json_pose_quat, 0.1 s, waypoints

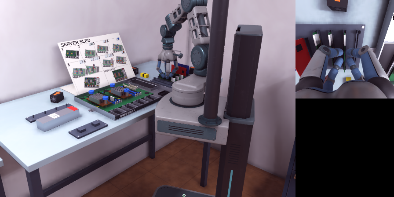R 264 -413 46, 0 0 -100, 94 34 0, 20, tips 0 -20 157, 19 0 157, 0 19 157, -19 0 157. Base. Camera -149 1161 584, 30 -87 -39, -95 -32 0
{"arm": {"position": [0.264, -0.413, 0.046], "rotation": [0.001, 0.573, 0.819, -0.002], "gripper": 0.020, "thumb": [0.000, -0.020, 0.157], "index": [0.019, 0.000, 0.157], "middle": [0.000, 0.019, 0.157], "ring": [-0.019, 0.000, 0.157]}, "base": [0.000, 0.000, 0.000]}

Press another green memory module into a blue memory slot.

{"arm": {"position": [0.264, -0.413, 0.047], "rotation": [0.002, 0.577, 0.817, 0.000], "gripper": 0.015, "thumb": [0.000, -0.016, 0.157], "index": [0.014, 0.000, 0.157], "middle": [0.000, 0.014, 0.157], "ring": [-0.014, 0.000, 0.157]}, "base": [0.000, 0.000, 0.001]}
